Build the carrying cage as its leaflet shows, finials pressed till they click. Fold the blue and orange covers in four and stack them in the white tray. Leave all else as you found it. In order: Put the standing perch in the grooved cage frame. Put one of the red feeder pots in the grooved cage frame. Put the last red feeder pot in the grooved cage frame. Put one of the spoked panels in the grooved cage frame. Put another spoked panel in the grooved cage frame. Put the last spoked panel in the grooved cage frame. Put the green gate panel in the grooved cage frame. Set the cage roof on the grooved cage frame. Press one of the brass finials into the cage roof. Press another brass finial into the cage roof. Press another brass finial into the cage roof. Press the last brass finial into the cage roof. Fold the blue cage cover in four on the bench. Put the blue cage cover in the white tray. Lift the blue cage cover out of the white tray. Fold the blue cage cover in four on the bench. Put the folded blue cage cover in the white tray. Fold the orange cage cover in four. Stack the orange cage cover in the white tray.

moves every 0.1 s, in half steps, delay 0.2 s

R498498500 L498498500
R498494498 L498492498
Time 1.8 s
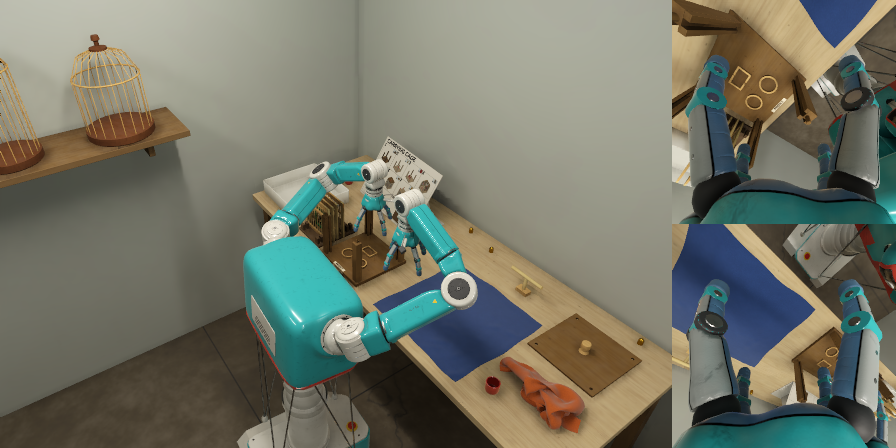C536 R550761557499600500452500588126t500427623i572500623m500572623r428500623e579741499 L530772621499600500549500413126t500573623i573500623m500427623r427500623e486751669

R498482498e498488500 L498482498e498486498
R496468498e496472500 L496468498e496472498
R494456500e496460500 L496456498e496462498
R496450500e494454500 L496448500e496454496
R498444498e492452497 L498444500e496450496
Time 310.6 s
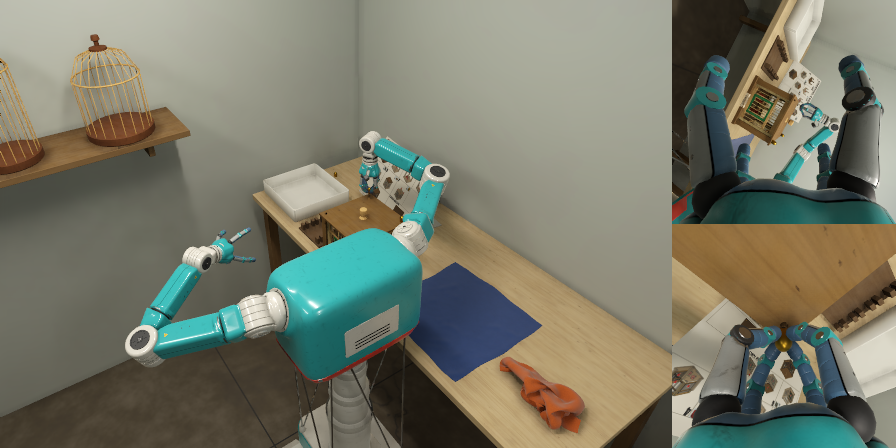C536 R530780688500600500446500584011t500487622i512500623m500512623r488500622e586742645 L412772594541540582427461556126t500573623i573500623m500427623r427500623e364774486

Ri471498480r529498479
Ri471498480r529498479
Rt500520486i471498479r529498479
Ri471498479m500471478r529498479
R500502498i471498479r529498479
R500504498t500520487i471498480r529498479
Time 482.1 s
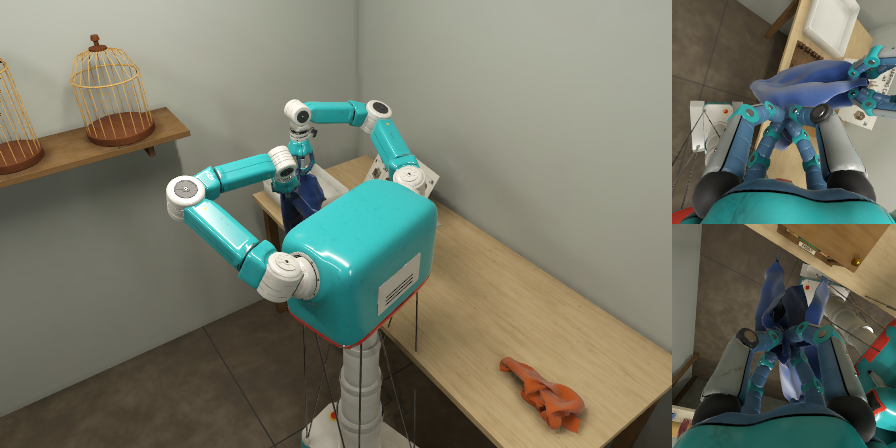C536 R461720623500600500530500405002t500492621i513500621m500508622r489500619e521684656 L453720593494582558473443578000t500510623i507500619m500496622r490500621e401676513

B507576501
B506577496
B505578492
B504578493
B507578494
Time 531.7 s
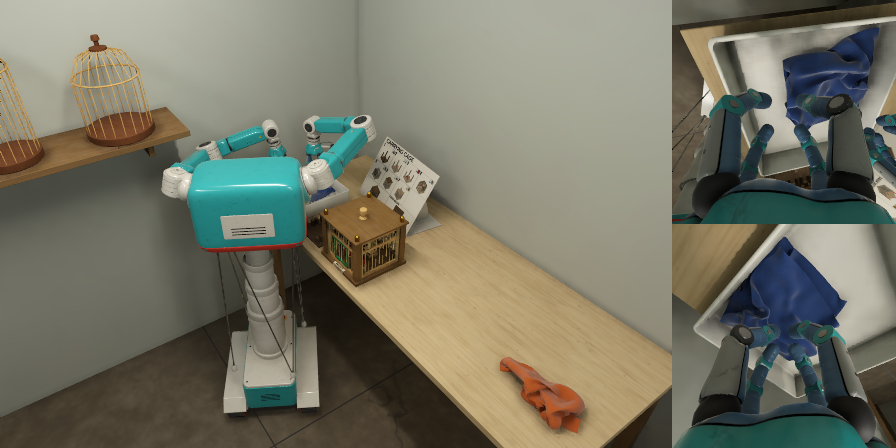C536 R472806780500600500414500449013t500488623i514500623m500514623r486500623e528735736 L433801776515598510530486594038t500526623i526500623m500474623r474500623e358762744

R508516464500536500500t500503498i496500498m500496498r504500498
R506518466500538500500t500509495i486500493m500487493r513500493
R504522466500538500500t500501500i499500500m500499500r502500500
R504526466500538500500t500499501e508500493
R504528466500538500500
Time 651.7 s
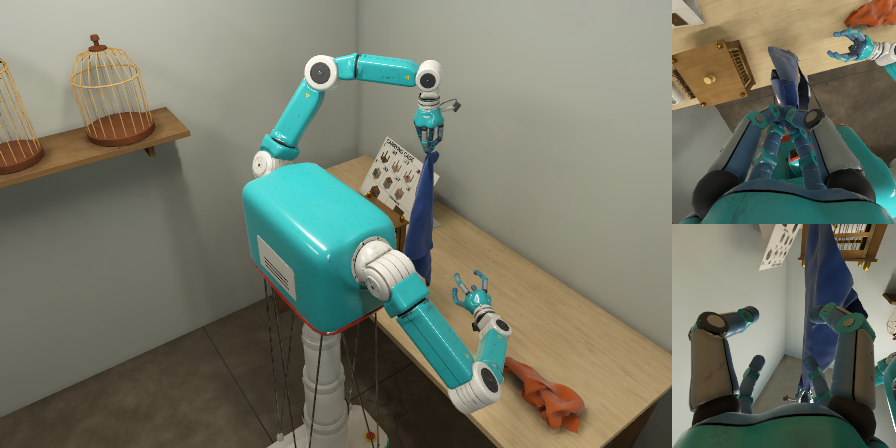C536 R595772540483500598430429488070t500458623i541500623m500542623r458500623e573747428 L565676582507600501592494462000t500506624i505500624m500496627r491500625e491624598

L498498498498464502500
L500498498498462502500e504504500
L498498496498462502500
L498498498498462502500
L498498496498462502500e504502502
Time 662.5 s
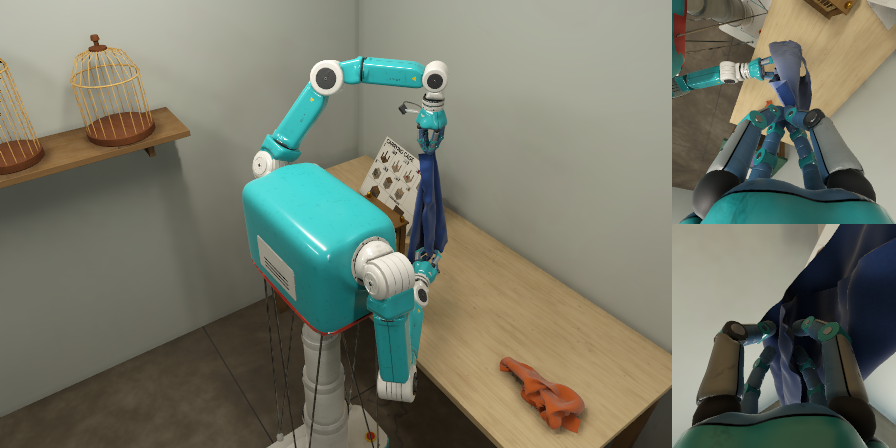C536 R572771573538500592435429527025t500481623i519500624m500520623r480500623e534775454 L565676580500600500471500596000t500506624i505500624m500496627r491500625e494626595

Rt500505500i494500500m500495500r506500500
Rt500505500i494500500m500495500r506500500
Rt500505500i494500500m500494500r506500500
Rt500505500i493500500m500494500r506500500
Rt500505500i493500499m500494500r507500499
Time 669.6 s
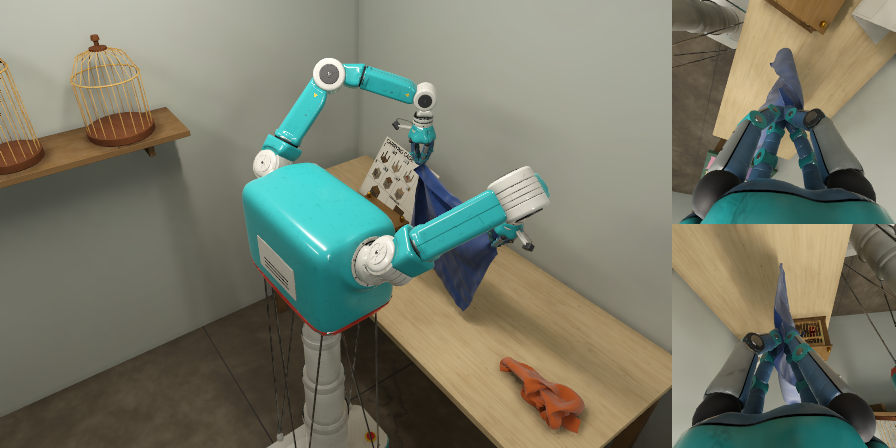C536 R612728536488595528407479531000t500493625i508500629m500503624r490500625e588640465 L566704609500600500470500595000t500506624i505500624m500496627r491500625e494634617

R512460493481490489500e495494512 L508524503
R510464493483492491500e497496510 L506520500
R508470495484492493500e499498510 L504518500
R504472496486494493500e499498510 L502516502
R504478496490496495500e500500506 L502512502
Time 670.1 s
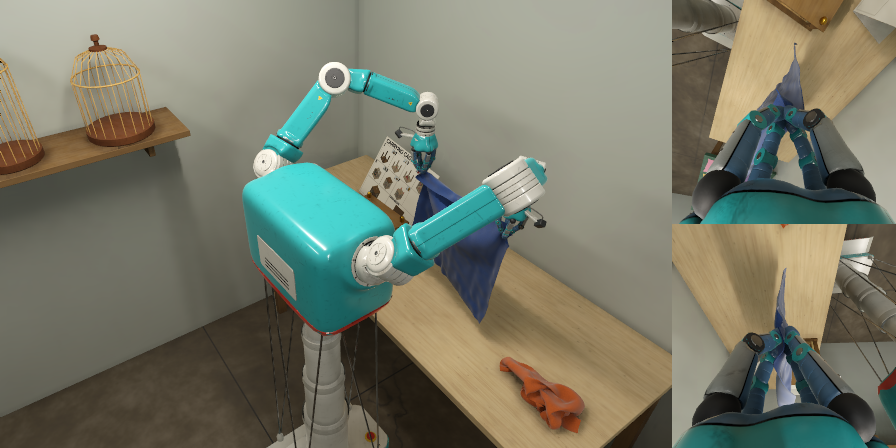C536 R616718533495599510403493525000t500493625i508500629m500503624r490500625e587638467 L568711610500600500470500595000t500506624i505500624m500496627r491500625e498637617

R504482496492496496500e502500504 L502508500
R502486498494496498500e504504502 L500504498
R500490498e504506498 L500502500
Re502504498
hold
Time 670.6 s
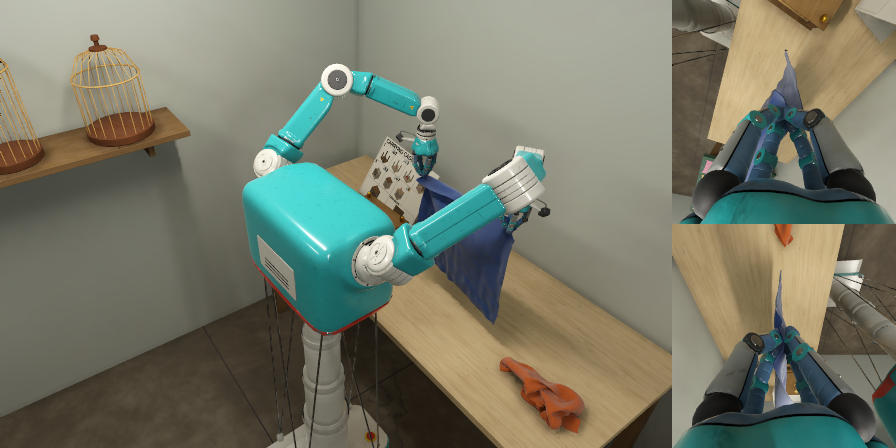C536 R617714533498600503403497522000t500493625i508500629m500503624r490500625e587639468 L568714610500600500470500595000t500506624i505500624m500496627r491500625e499638618

hold
hold
hold
hold
hold
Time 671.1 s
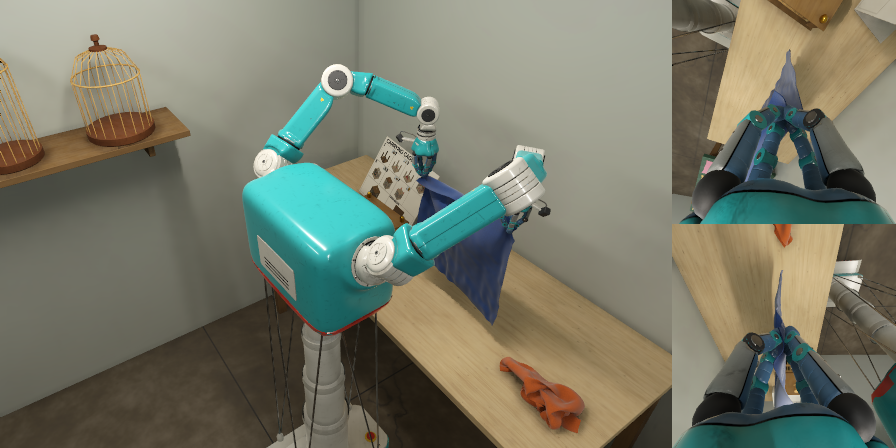C536 R617714533498600503403497522000t500493625i508500629m500503624r490500625e587639468 L569714610500600500470500595000t500506624i505500624m500496627r491500625e499639618

hold
hold
hold
hold
hold
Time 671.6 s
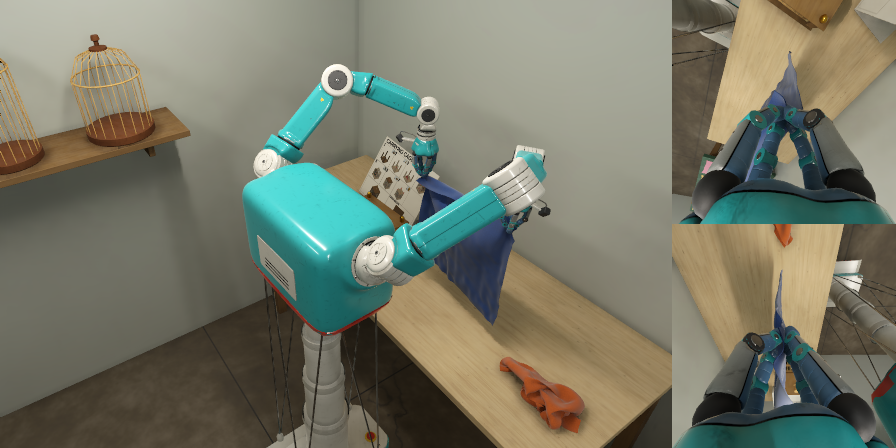C536 R617714533498600503403497522000t500493625i508500629m500503624r490500625e587639468 L569714610500600500470500595000t500506624i505500624m500496627r491500625e499639618

hold
hold
hold
hold
hold
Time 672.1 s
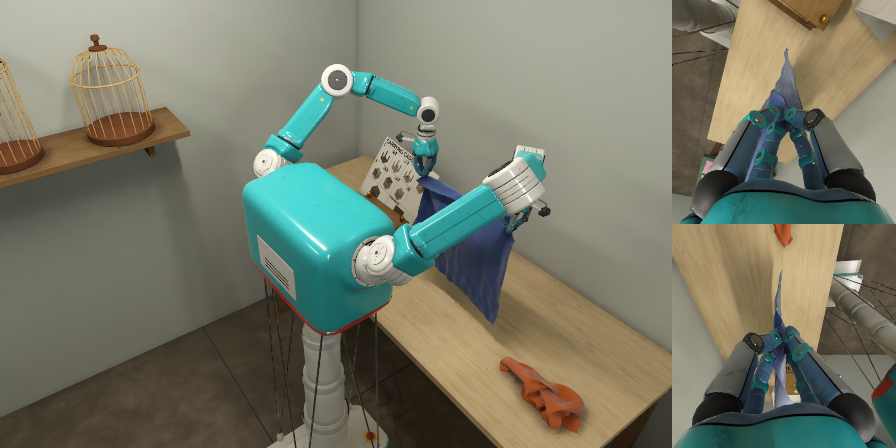C536 R617714533498600503403497522000t500493625i508500629m500503624r490500625e587639468 L569714610500600500470500595000t500506624i505500624m500496627r491500625e499639618

hold
hold
hold
hold
hold
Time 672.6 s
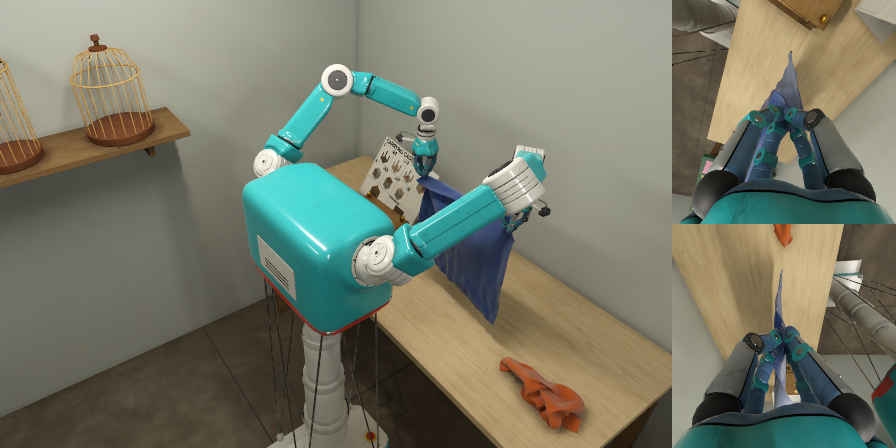C536 R617714533498600503403497522000t500493625i508500629m500503624r490500625e587639468 L569714610500600500470500595000t500506624i505500624m500496627r491500625e499639618

hold
hold
hold
hold
hold
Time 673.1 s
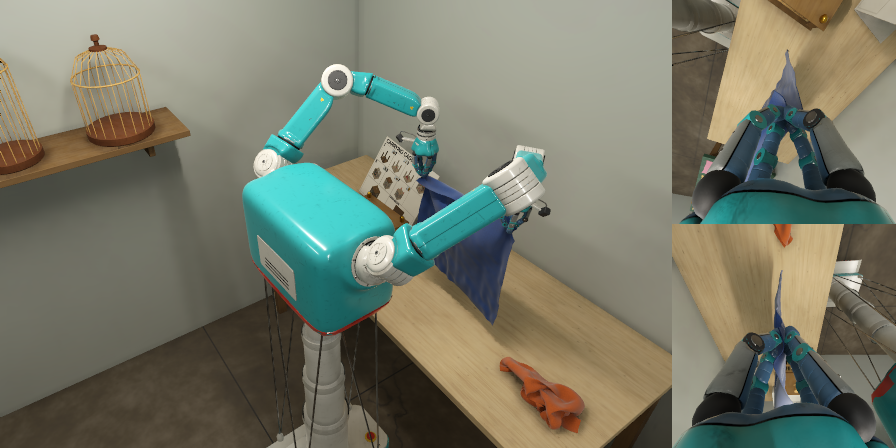C536 R617714533498600503403497522000t500493625i508500629m500503624r490500625e587639468 L569714610500600500470500595000t500506624i505500624m500496627r491500625e499639618

hold
hold
hold
hold
hold
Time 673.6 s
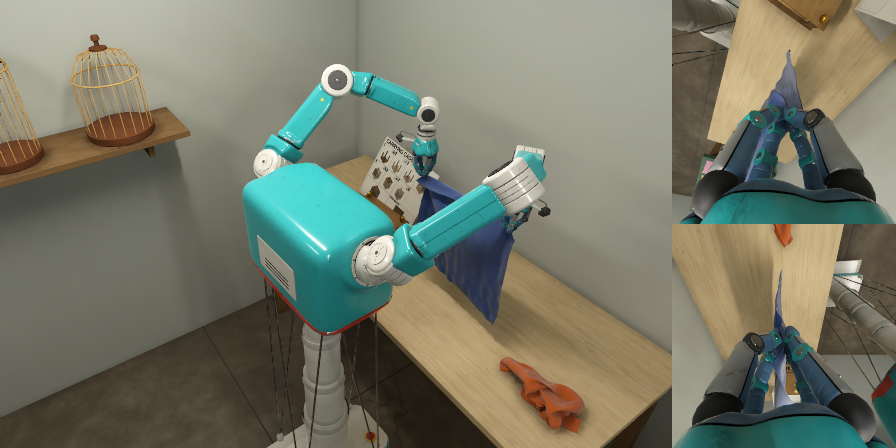C536 R617714533498600503403497522000t500493625i508500629m500503624r490500625e587639468 L569714610500600500470500595000t500506624i505500624m500496627r491500625e499639618

hold
hold
R496498498 L496498498
R492500496e506508492 L492502496
R488502493e509510487 L488504493500500502500
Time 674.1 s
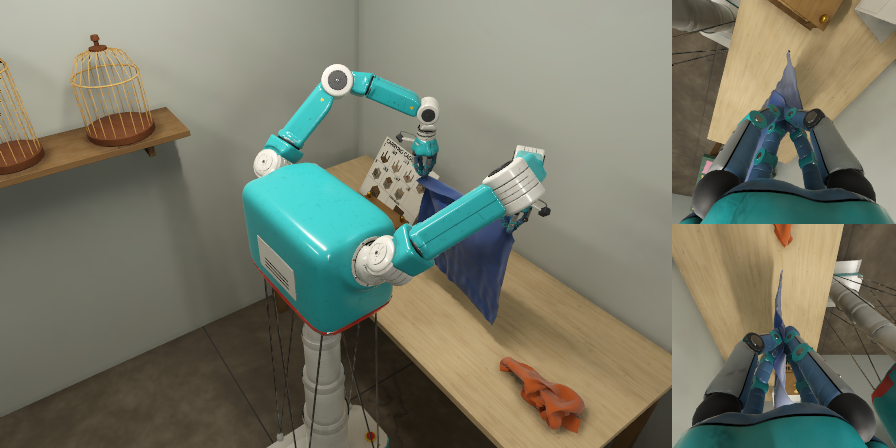C536 R617714533498600503403497522000t500493625i508500629m500503624r490500625e587639468 L568714610500600500470500595000t500506624i505500624m500496627r491500625e499638618

R485504489498500500500e507510484 L485508489
R481504487e507512482 L481512485498500502500
R475508486498500502500e509516479 L475516484498500502500
R469510482498500502500e510518475 L469518482498500502500
R465514478498500502500e508516472 L465524478
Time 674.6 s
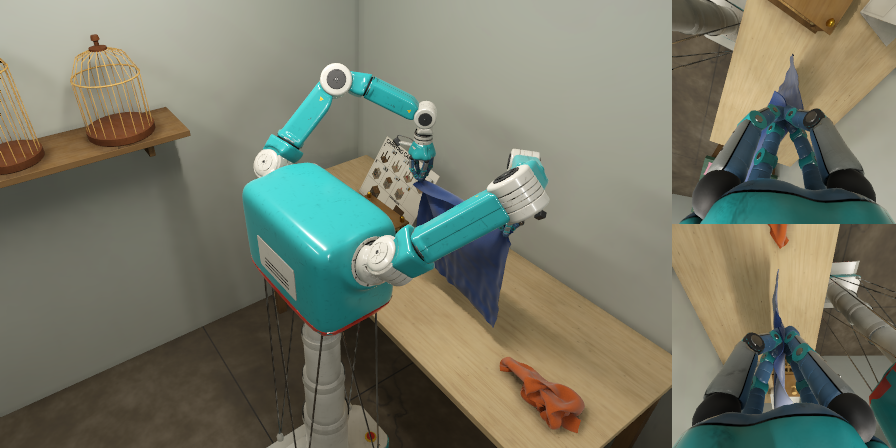C536 R613716531497600502403497522000t500493625i508500629m500503624r490500625e589642464 L564718608499600499470501595000t500506624i505500624m500496627r491500625e497637618

R461516476496500504500e504510474 L462528474498500504500
R456518473496500504500e497504478 L458532471498500506500
R452520471496498504500 L452536469498500506500
R448522469496498504500 L448540467498502504500
R446522467496500504500e502514472 L446540465498500504500
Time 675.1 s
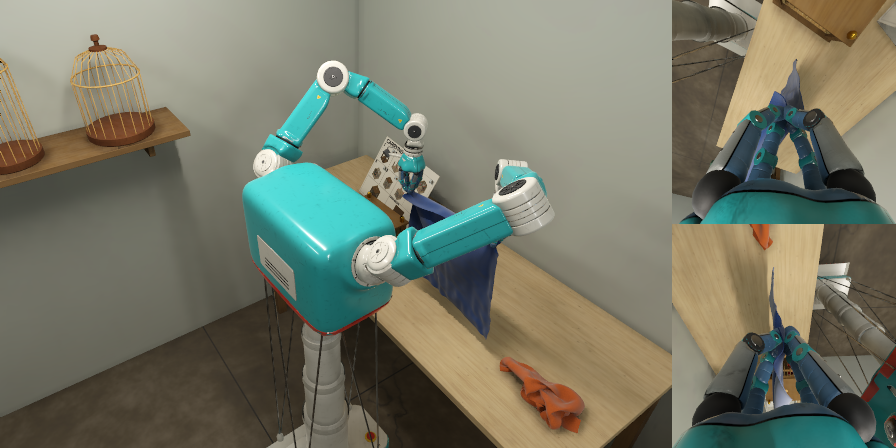C536 R602721524495600499403495522000t500493625i508500629m500503624r490500625e590644457 L554726601495600497470501595000t500506624i505500624m500496627r491500625e495636618

R446522467496500504500e504518472 L446540465496500506500
R450522469496500506500 L450538469496500506500
R456520473496500504500 L456536471498500504500
R459518477496500504500 L459530475498500504500
R463514478 L463526478498500504500
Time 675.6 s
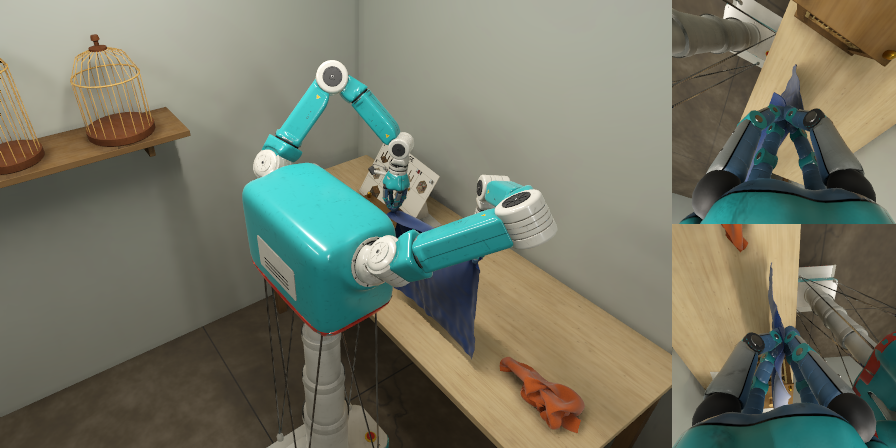C536 R588728515491599495403493522000t500493625i508500629m500504624r490500626e590647450 L540738592491599494470503596000t500506624i505500624m500496627r491500625e496635616

R467512480498500502500 L469522480498500504500
R473510484498500502500 L473518482
R479508487 L479514487
R485504489498500502500 L483510491500500502500
R489502491 L488506493
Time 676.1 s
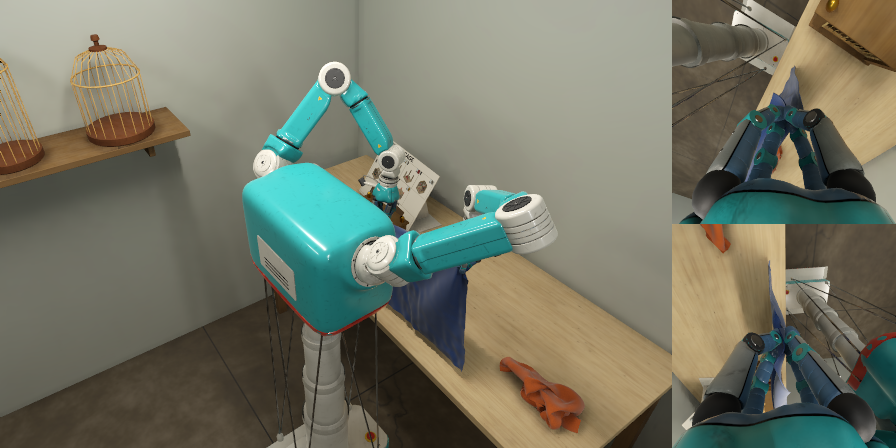C536 R581731511490599493403491522000t500493625i508500628m500504624r490500626e589648448 L533744587489599493470504595000t500506624i505500624m500496627r491500625e497635614

R492500496 L492504494
R496500498
hold
hold
hold
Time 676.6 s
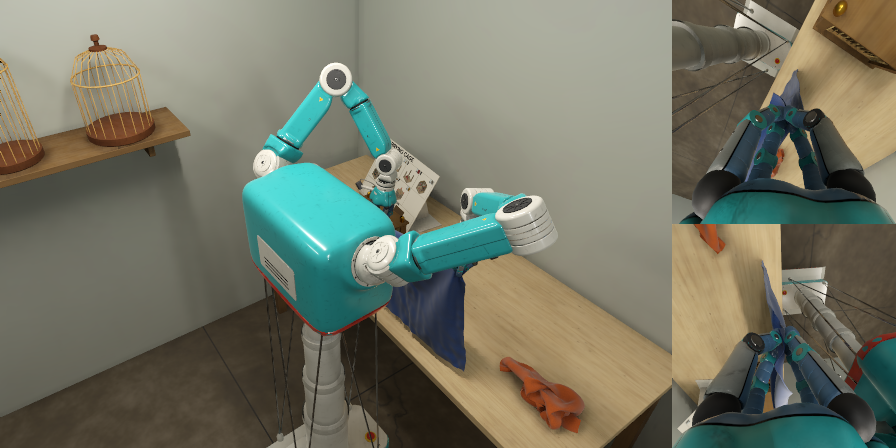C536 R580732510489599493403491522000t500493625i508500628m500504624r490500626e589648448 L531745586488599493470503595000t500506624i505500624m500496627r491500625e498635613

R498496500
L498496500
Re496502498 Le494506506
R498496498
Re492514494 Le488510505
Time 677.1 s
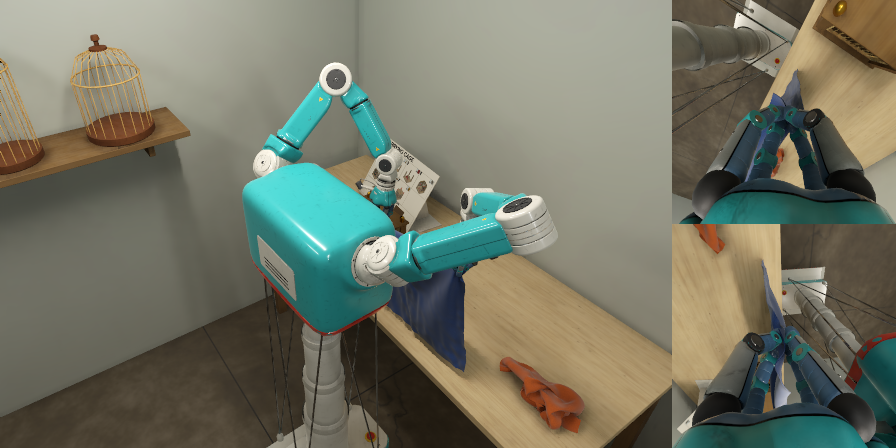C536 R580732510489599493403491522000t500493625i508500628m500504624r490500626e589648448 L531745586488599493470503595000t500506624i505500624m500496627r491500625e497635614

Re493520492 Le484512503
Re493524492 Le482516505
Re491524491 L500494500e480516505
R498496500e491526491 Le478518503
Re491530489 Le478522503
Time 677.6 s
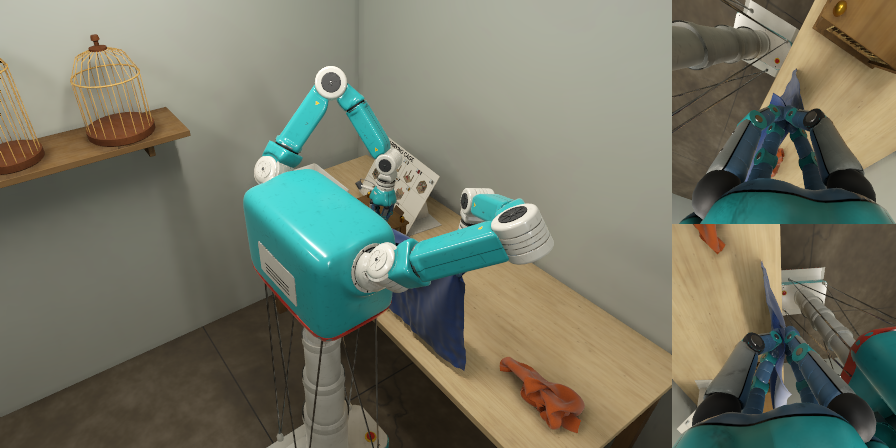C536 R580732510489599492403491522000t500493625i508500628m500504624r490500626e587653446 L531745586488599493470503595000t500506624i505500624m500496627r491500625e493639615

Re491532491 Le476524504
Re489534491 Le476526504
Re489534491 Le476528502
R498496498e491536491 Le476528502
Re490536493 Le476528502
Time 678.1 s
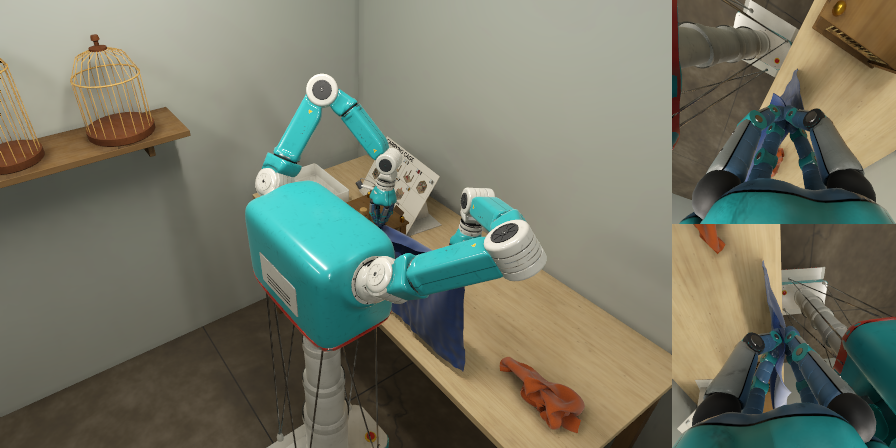C536 R580732510489599493403491523000t500493625i508500628m500504624r490500626e584662443 L532745586488599493470503595000t500506624i505500624m500496627r491500625e487646615

Re490534495 Le478530503
Re492534496 Le478532503
Re492536497 L498498500e478532503
Re492536497 Le478532501
R498498498e492536497 Le480532501
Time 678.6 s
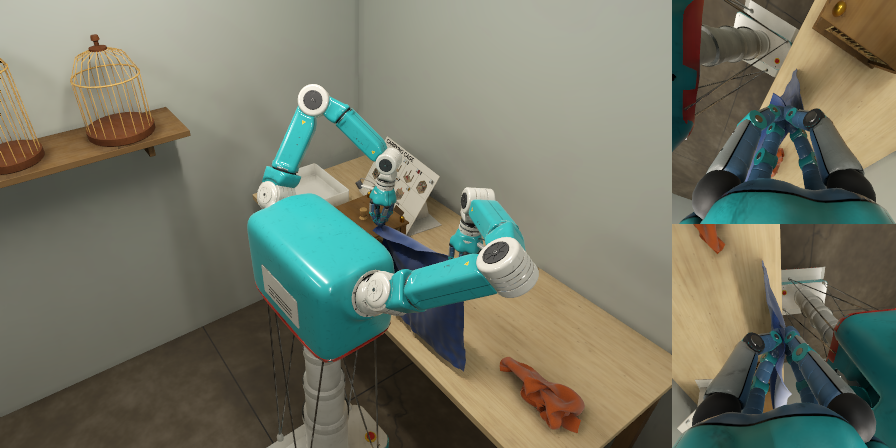C536 R580732510489599493403491523000t500493625i508500628m500504624r490500626e582671441 L532745586488599493470503595000t500506624i505500624m500496627r491500625e481654616

Re494534500 Le482534501
Re494534500 L498498500e482534501
R498498500e494534502 Le484534499
Re494530502 Le486530499
Re496524502 Le488526499
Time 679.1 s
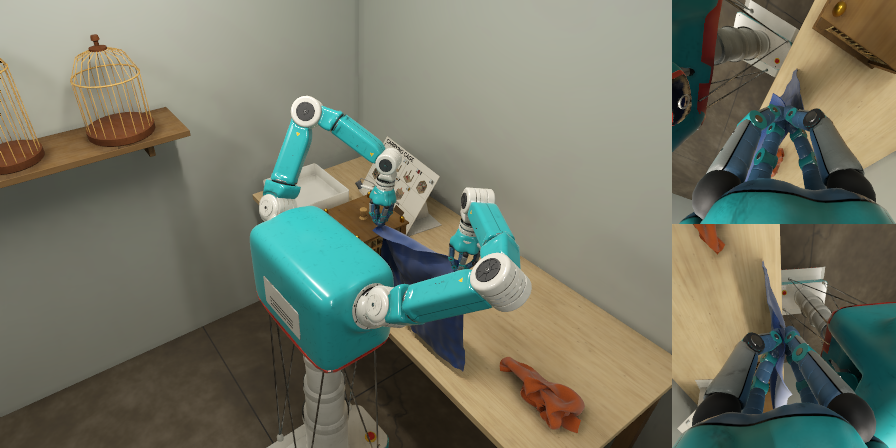C536 R580732510489599493403491523000t500493625i508500628m500504624r490500626e580681441 L531745586488599493470503595000t500506624i505500624m500496627r491500625e476663616

Re498520502 Le492522499
Re498516502 L498500500e494518500
Le496514500
R498500498
hold
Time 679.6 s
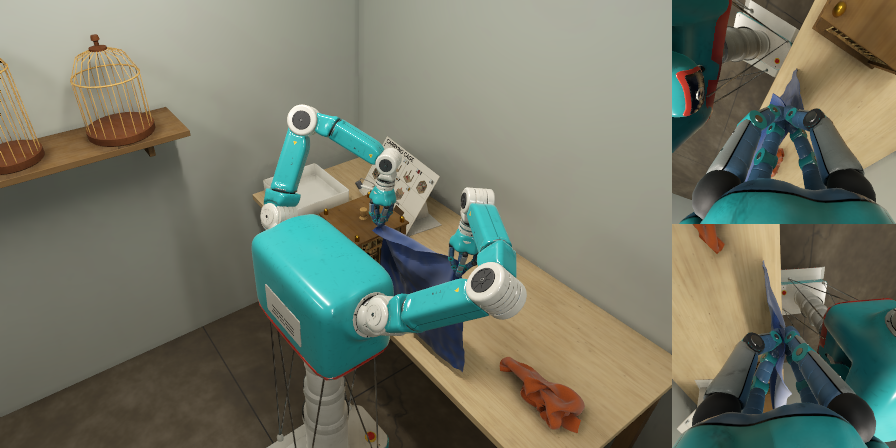C536 R580732510489599492403491523000t500493625i508500628m500504624r490500626e579686442 L531745586488599493470503595000t500506624i505500624m500496627r491500625e473668616

hold
hold
hold
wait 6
R500500500 L502500500e502508506
R504504502 L504504500e505512510
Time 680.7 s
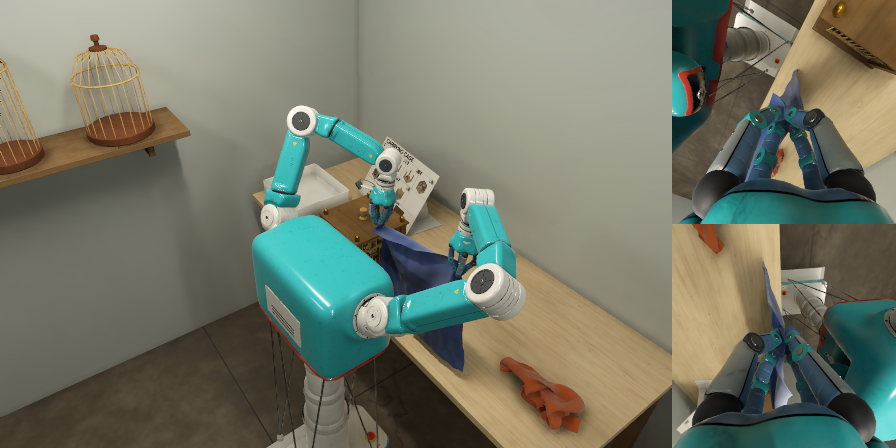C536 R580732510489599492403491523000t500493625i508500628m500504624r490500626e579686441 L531745586488599493470503595000t500506624i505500624m500496627r491500625e473669616

R510510505 L510512505500498498500e511512513
R514516505502500498500 L514516505502494498500e515510511
R518524505 L520526507502492498500
R524530508502500498500 L526532508502492496500
R531538512504500496500 L531538512504490494500
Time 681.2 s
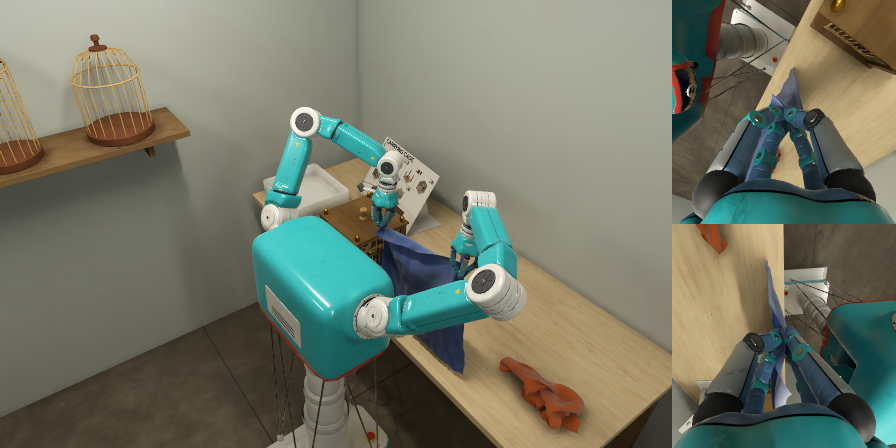C536 R583737511490599493403492523000t500493625i508500628m500504624r490500626e580688442 L535750588489599493466503594000t500506624i505500624m500496627r491500625e477672618

R535542516504500496500 L537544516504488494500
R539546518504500494500 L541550519504490494500
R543550521504500494500 L543552521504490494500
R545550523504500494500 L545552523504490494500
R545550523504500492500 L545550523504490494500
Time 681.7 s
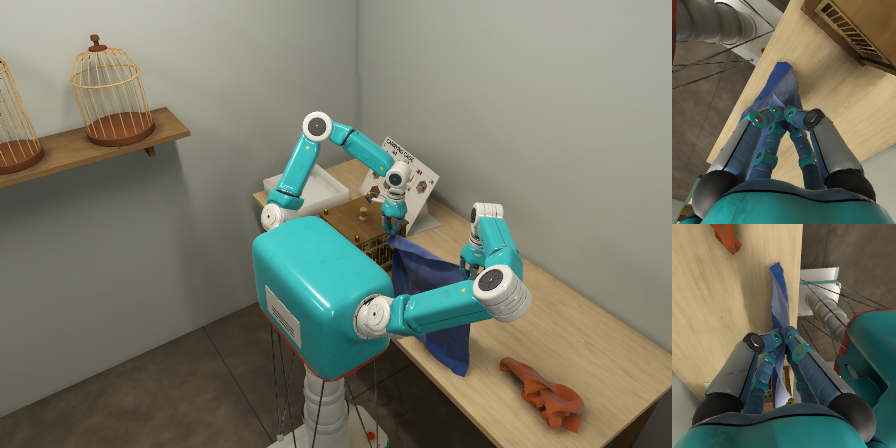C536 R593749516494600497403494522000t500493625i508500628m500504624r490500626e585691445 L545762592494600496459501591000t500506624i505500624m500496627r491500625e487676617

R545550523504500492500e516506525 L545550523504492494500
R545550523504500492500 L545550523504492492500
R545548523504502492500 L545550523504492492500
R545548523504500492500 L543548523504494492500
R547548525505500490500 L543548523507496490500
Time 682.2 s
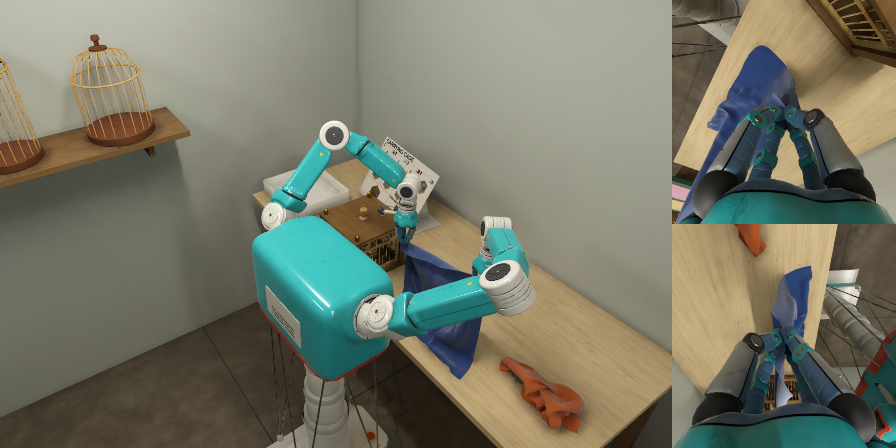C536 R605763522500600500403500522000t500493625i508500628m500504624r490500626e590693453 L558776599500600500452500588000t500506624i505500624m500496627r491500625e498684616

R545550525507500490500 L543548525507496490500
R543548525507502490500 L543548525505498490500
R545548525505500490500t500526481 L542548527505498490500
R544548527505500490500 L540546527507496490500
R544548527507500490500 L541546525506496492500
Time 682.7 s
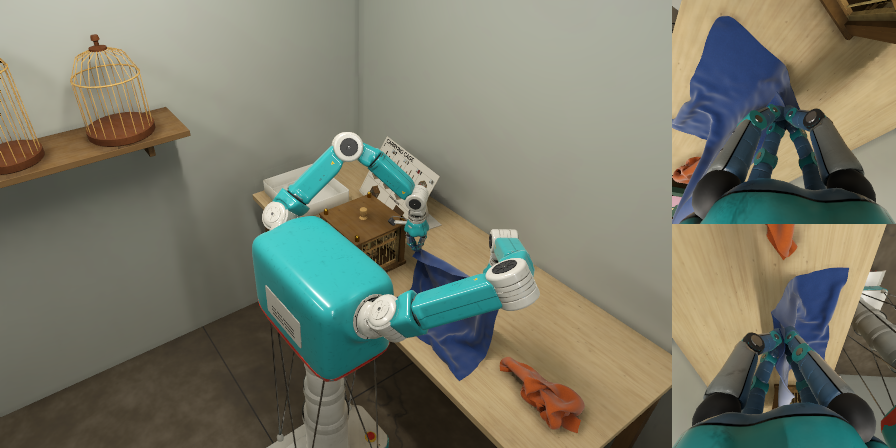C536 R617777529507600505403506522000t500493625i508500628m500504624r490500626e596698461 L570790606508600504450500586000t500506624i505500624m500496627r491500625e508693616

R542548527507500490500e518520537 L541544523504496492500
R541546525506500492500e516520537 L537540522505498490500
R525528516 L521524515
hold
R498496498500500498500 L498496498
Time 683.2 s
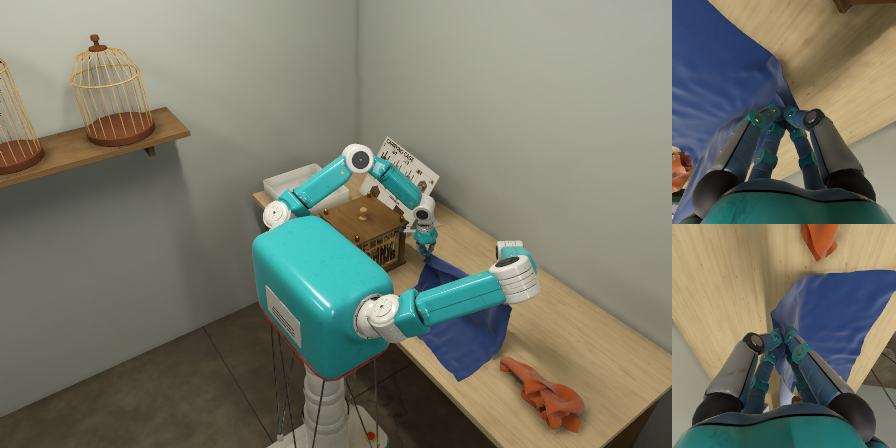C536 R628790536513599509403511523000t500493625i508500628m500504624r490500626e600703469 L580801612514599509448500585000t500506624i505500624m500496627r491500625e515703615

R496494498
hold
hold
hold
L498496500
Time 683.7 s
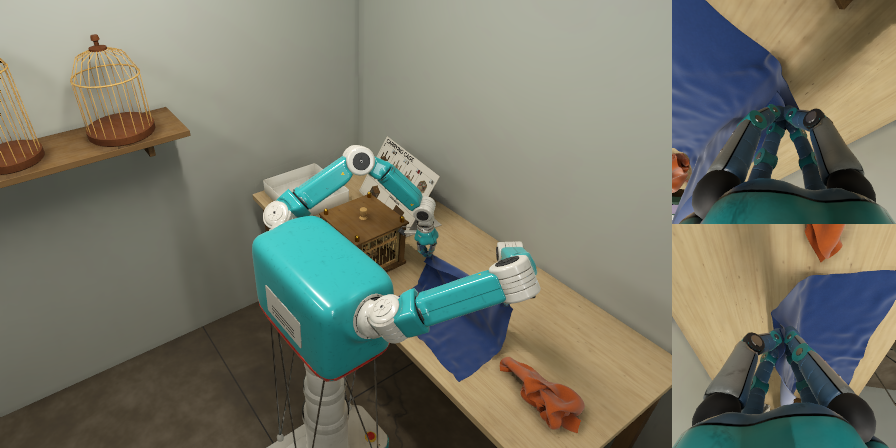C536 R628790536514599509403512523000t500493625i508500628m500504624r490500626e600703469 L580801612515599509448500585000t500506624i505500624m500496627r491500625e515703615

hold
L498498500
hold
hold
hold
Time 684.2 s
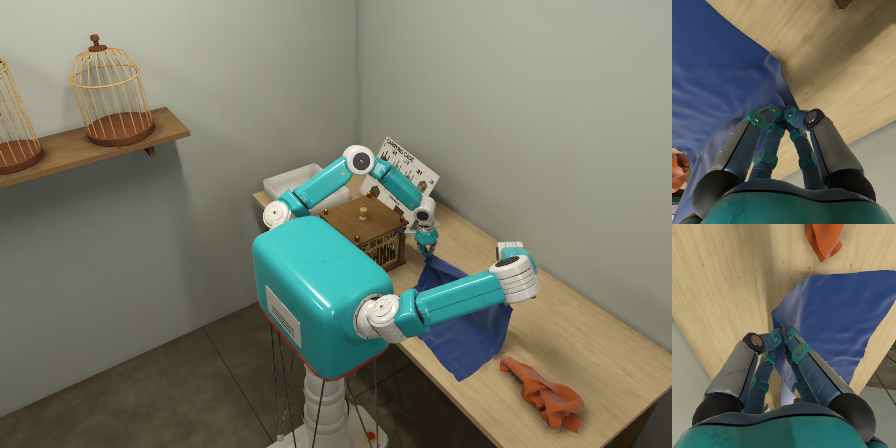C536 R628789536514599509403512523000t500493625i508500628m500504624r490500626e600703469 L580801612515599509448500585000t500506624i505500624m500496627r491500625e515703615

hold
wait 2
R500498500 L500498500
R502502502 L502500502
R504504502502500498500 L504504502502498498500
R506506502 L504504502
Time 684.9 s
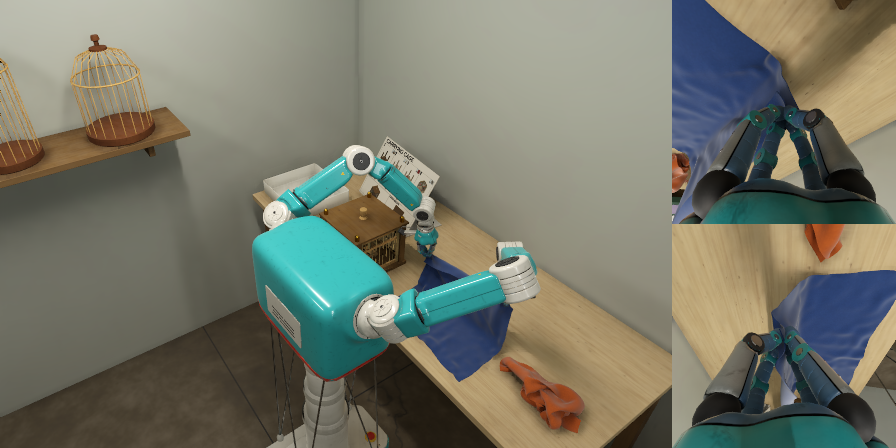C536 R628790537514599509403512523000t500493625i508500628m500504624r490500626e600703470 L580802612515599509448500585000t500506624i505500624m500496627r491500625e515703615

R506506502 L504502502
R506504504500500498500 L504504504500500498500
R506504504502500496500 L504504504
R506504502 L504504502502500498500
R504504502 L504504502502500498500
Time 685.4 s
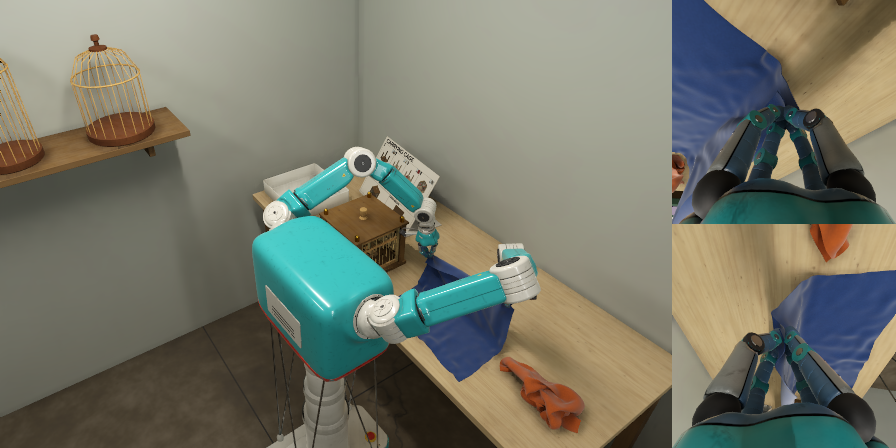C536 R630792538515598510403513523000t500493625i508500628m500504624r490500626e601705471 L581803613516598510447500585000t500506624i505500624m500496627r491500625e516705615

R506506504500500498500 L504504502
R506506504 L504504504500500498500
R506504502502500498500 L506504502502500496500
R506504502 L506504502
R506504502502500498500 L504502502
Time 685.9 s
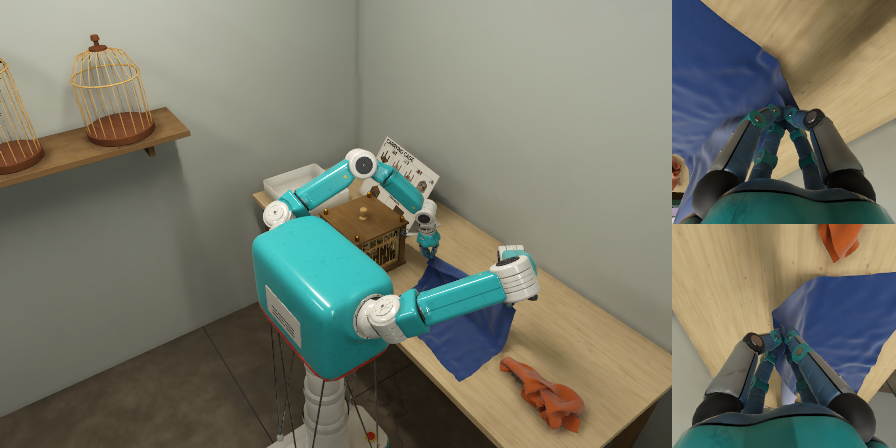C536 R632794539517598511404514523000t500493625i508500628m500504624r490500626e602706472 L583805614518598511447500585000t500506624i505500624m500496627r491500625e517706614

R506504504500500496500 L504504504500500498500
R506506504 L504504502
R504506502502500498500 L504504502502500498500
R504504502 L504502502502500498500
R506504502 L504502502
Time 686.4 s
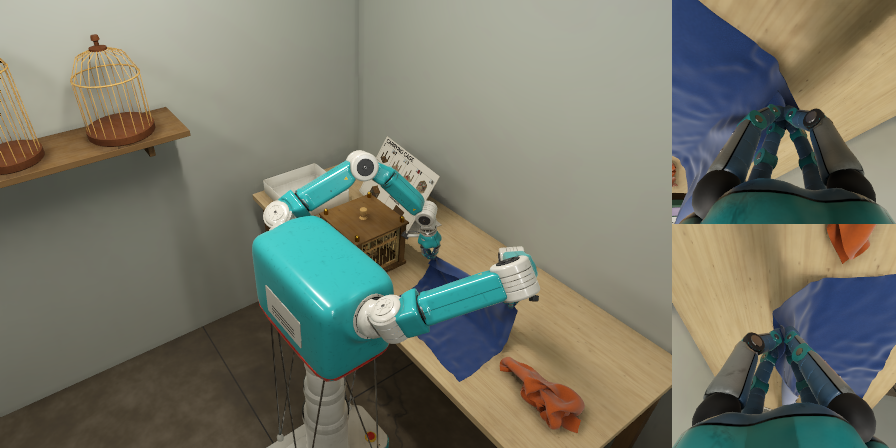C536 R634796540519598512404516523000t500493625i508500628m500504624r490500626e602707474 L585807615519597511447500585000t500506624i505500624m500496627r491500625e518708614

R506504504500500498500 L504504504500500498500
R506504504 L504504502502500498500
R506506502502500498500 L504504502502500498500
R506506502502500496500 L504502502
R506504502 L504504502500500498500
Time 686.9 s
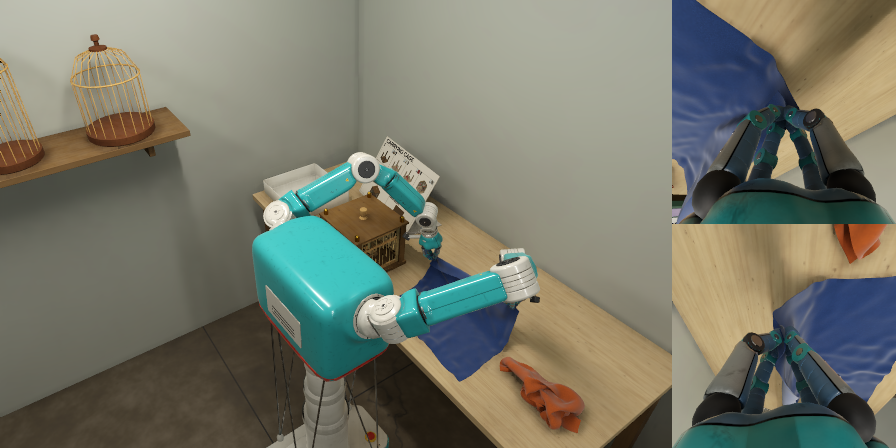C536 R636798541520597513404516523000t500493625i508500628m500504624r490500626e603709475 L586809616521597513447500585000t500506624i505500624m500496627r491500625e519710614

R504504504 L504504502
R506506502502500498500 L504504502502500498500
R506504502 L504502502502500498500
R506504502 L502502502
R506504504500500498500 L502504504500500498500
